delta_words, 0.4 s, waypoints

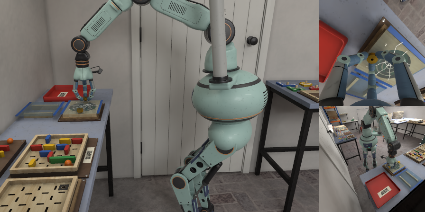R -348 406 1227, 0 100 0, 22 0 -98, 21, tips 0 -18 146, 17 9 147, -15 9 146. Base. Camera 457, 1 34 94, 100 -2 0

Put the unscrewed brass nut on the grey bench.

R right 1 ccw 51 close 15t500508496i489494495m512496495 B500500500
